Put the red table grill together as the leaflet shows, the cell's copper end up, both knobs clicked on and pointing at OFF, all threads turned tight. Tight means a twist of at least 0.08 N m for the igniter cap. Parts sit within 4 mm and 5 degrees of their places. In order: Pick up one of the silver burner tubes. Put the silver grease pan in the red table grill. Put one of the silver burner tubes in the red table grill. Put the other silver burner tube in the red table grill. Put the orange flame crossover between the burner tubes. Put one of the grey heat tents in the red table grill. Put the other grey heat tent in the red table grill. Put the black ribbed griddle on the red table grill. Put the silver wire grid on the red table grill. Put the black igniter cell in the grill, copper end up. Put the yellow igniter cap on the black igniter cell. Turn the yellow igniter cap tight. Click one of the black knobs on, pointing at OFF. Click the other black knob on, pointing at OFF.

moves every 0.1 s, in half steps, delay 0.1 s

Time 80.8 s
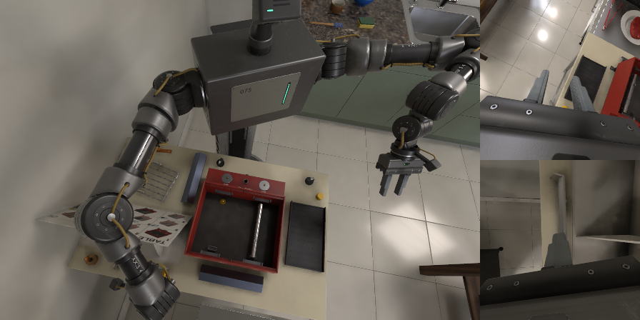C564 R434726247461590520492475596000e437630276 L627672308505579439400500492038e669605389

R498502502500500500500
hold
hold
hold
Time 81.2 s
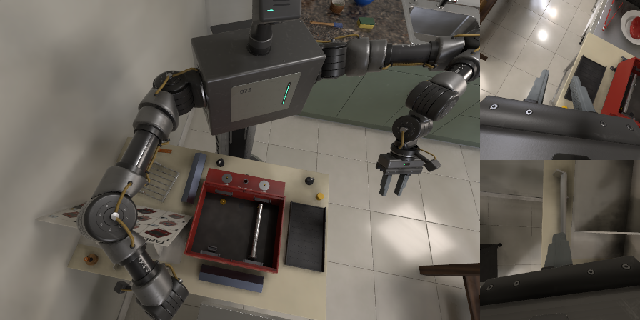C564 R434726247461590520491474596000e437630276 L626672308505579439400500492038e669605389

hold
R497518508495506509530
R492540515490512519500
R491562521487518527500
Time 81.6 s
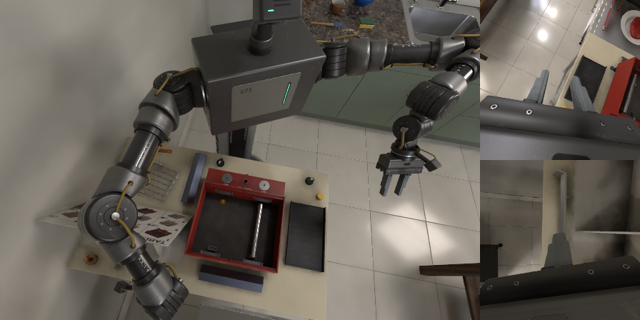C564 R434728248458589519494476597000e438633275 L627672308505579439400500492038e669605389

R491570523484520530500
R493570521485516526500
R494564519487512521500
R496556514493508511500
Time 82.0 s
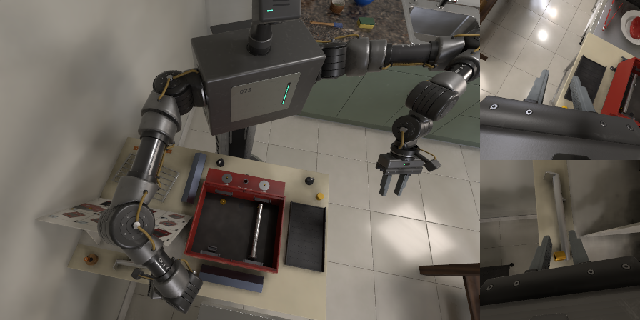C564 R433741252444581517509486599030e446645274 L627672308505579439400500492038e669605389

R497550510497504506500
R499540506
R501532504
R502520502
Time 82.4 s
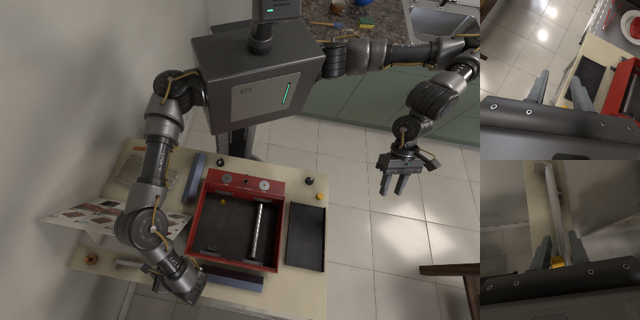C564 R432751254442579517513488598030e449653275 L626672308505579439400500492038e669605389

hold
hold
hold
hold
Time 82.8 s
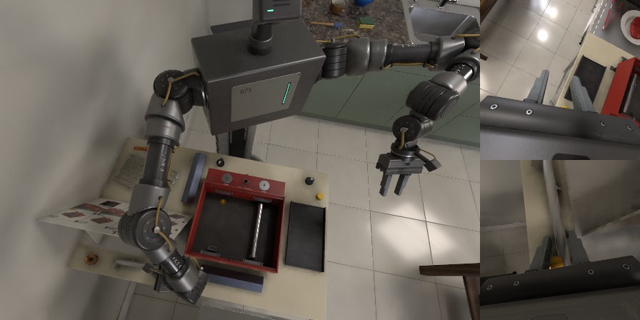C564 R433753254442579517512488599030e449654275 L627672308505579439400500492038e669605389

R498502500
R498504500
R498506502
R500506502
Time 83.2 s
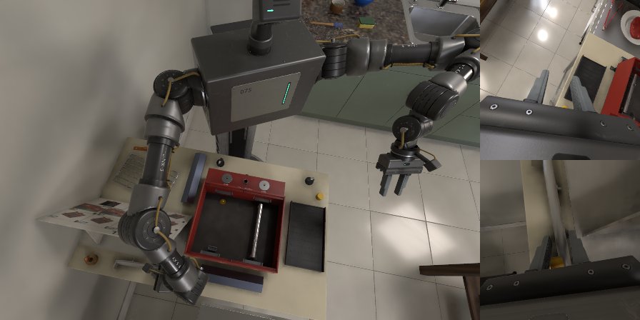C564 R432753254442579517512488599030e449654275 L627672308505579439400500492038e669605389

R500506502
hold
R498502500
hold
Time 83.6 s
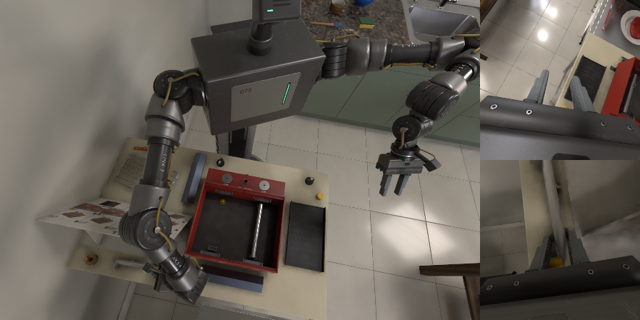C564 R432754254442579517512488599030e449655275 L627672308505579439400500492038e669605389

hold
R500500500
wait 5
R500500502500500500470
hold
hold
hold
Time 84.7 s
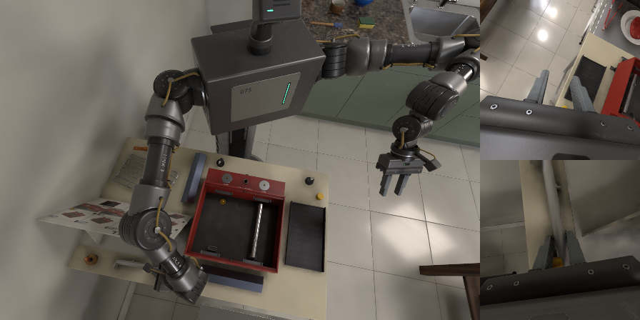C564 R432754254442579517512488599018e449655275 L627672308505579439400500492038e669605389

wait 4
R500478496
R505456493
R518430488498500498500e497440490
R534416486e511426491 L498500502
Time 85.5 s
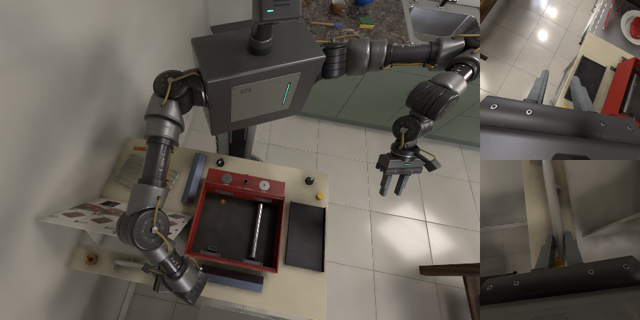C564 R433749253442580517512489599018e448649274 L627672308505579439400500492038e669605389

R545404481499500496500e523416491 L492500499501494508500e499500496
R551404482500500496500e529418496 L481502494502486516500e492492481
R553404480501498494500e532414498 L465504488503476525500
R557404481501498494500e536418502 L452504484504468533500
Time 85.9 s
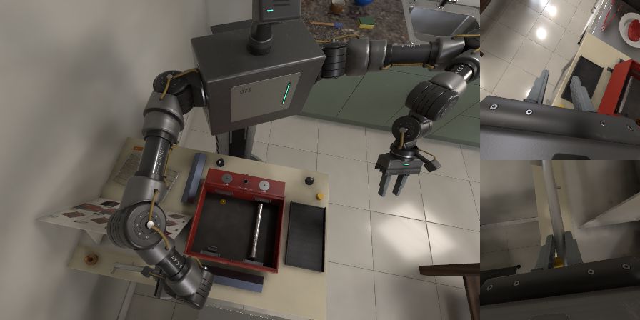C564 R442731250445582516512489599018e453632273 L624672307503580440401493486038e668604385

R561406483501498492500e541416507 L440506480503460541500
R570406491499498490500e541418511 L434506480504456547500
R585402498499498488500e536410519 L434502478504456547500
R596406510500498484500e536416521 L434506480504454547500
